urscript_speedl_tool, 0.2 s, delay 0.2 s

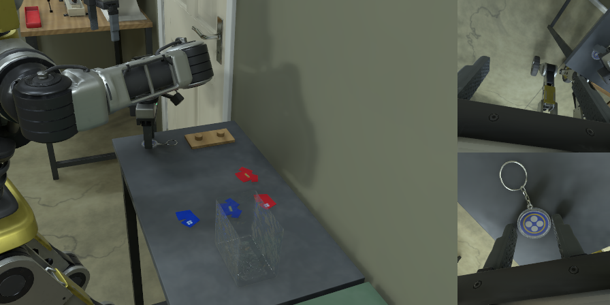R -194 654 1104, 0 100 0, 5 0 -100, 47. L -333 411 1280, 0 100 0, 65 0 -76, 110. Base. Camera 672, 2 53 85, 100 -4 0

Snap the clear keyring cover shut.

speedl(in_tool([0.000, 0.000, -0.024, 0.00, 0.00, 0.00]), a=5) # right
rq_move(134) # right
speedl(in_tool([0.000, 0.000, 0.000, 0.00, 0.00, 0.00]), a=5) # left
rq_move(0) # left
set_base([0.000, 0.000, 0.00])
